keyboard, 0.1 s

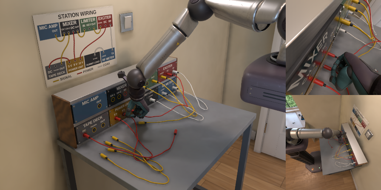R -75 561 1002, -48 88 -6, 60 37 71, 0, tips 17 38 106, 19 53 108, 7 45 62, -10 43 55, -22 42 51. Base. Camera 594, -1 41 91, 100 3 0

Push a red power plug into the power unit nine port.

> a2 r1 w1
